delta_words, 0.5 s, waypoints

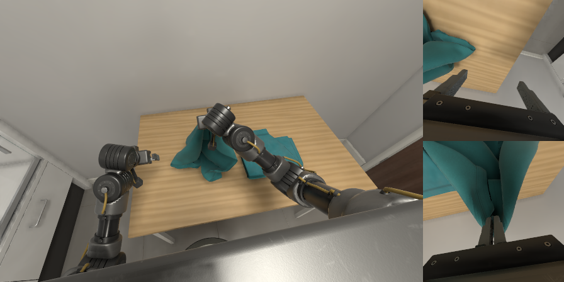R -6 494 467, -13 73 67, -98 0 -18, 4. L -280 588 340, -8 88 46, -98 0 -18, 110. Base. Head -10 53. Camera 762, 0 80 60, 100 0 0

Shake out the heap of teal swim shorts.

R left 27 up 94 away 44 tipaway 9 tipleft 2 close 4 L right 0 B500500500
